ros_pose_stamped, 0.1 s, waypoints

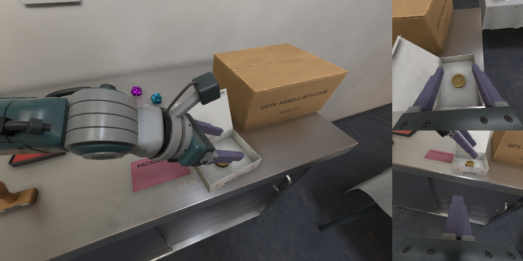R 213 -87 85, 49 66 -58, 80 -60 0, 0. L 381 63 79, 65 -43 -63, -59 -81 -5, 59. Camera 172 34 332, 62 29 -73, 43 -90 0
right_pose: {position: {x: 0.2133, y: -0.0875, z: 0.0849}, orientation: {x: -0.793, y: -0.398, z: -0.411, w: 0.208}}
right_gripper: {position: 0.0000}
left_pose: {position: {x: 0.3812, y: 0.0635, z: 0.0791}, orientation: {x: 0.855, y: -0.290, z: 0.416, w: 0.109}}
left_gripper: {position: 0.0589}

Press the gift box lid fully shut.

right_pose: {position: {x: 0.2140, y: -0.0879, z: 0.0854}, orientation: {x: -0.793, y: -0.400, z: -0.410, w: 0.207}}
left_pose: {position: {x: 0.3854, y: 0.0680, z: 0.0866}, orientation: {x: 0.865, y: -0.297, z: 0.397, w: 0.074}}
left_gripper: {position: 0.0799}
